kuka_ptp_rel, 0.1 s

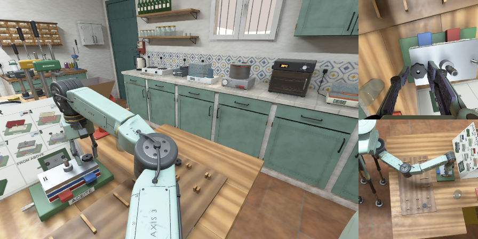R joints 43 105 -79 63 -82 106 -158, 836 -115 983, 1 0 -100, 0 100 0, 44. Torso joints 606. Base. Camera 227 -58 1368, 70 -57 -43, -63 -77 0

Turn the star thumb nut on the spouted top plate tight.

PTP_REL {A1 -0.16, A2 0.07, A3 -0.12, A4 -0.16, A5 -0.05, A6 0.17, A7 0.08}
GRIP(29.0)
